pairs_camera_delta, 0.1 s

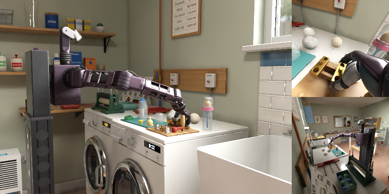R 179 135 1447, -23 84 49, 86 -5 50, 57, tips 12 3 105, 17 73 105, 3 73 105, -10 68 102, -23 70 92. Base. Camera 1157, 0 -100 -9

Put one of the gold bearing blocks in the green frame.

position x=-2 y=-27 z=+1 rotation rx=+0.1 ry=-0.2 rz=+0.0 grip=-15 thumb thumb_x=+1 thumb_y=+17 thumb_z=-1 index index_x=+1 index_y=-10 index_z=-1 middle middle_x=+0 middle_y=-7 middle_z=-1 ring ring_x=+0 ring_y=+0 ring_z=+0 little little_x=+0 little_y=+0 little_z=+0 | base forward=+0 left=+0 turn_left=+0.0
